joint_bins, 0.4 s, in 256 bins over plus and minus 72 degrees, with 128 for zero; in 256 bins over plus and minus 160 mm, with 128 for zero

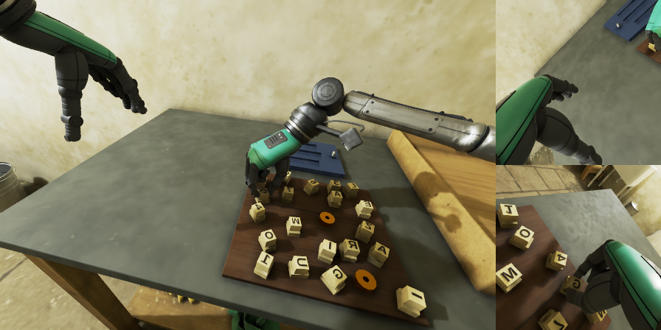R joints 121 51 -95 95 126 -69 -56, 553 -120 39, 0 0 -100, -8 100 0, 6, tips 15 31 125, 16 61 125, 6 44 73, -10 40 64, -21 39 58. L joints 152 52 -104 103 103 -68 24, 581 139 195, 0 0 -100, -88 48 1, 96, tips 15 12 123, 21 -106 124, 4 -106 125, -13 -107 122, -28 -104 102. Torso joints 78. Base. Head -10 14. Camera 261 -17 327, 79 -18 -58, -17 -98 7

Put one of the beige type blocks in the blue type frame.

132 127 132 126 130 122 131 0 128 132 127 128 127 128 128 128 126 128 128 127 129 128 126 128 128 128 128 128 128 128 255 128 128 128 128 128 128 128 128 128 128 128 128 128 128 128 128 128 128 128 128 128
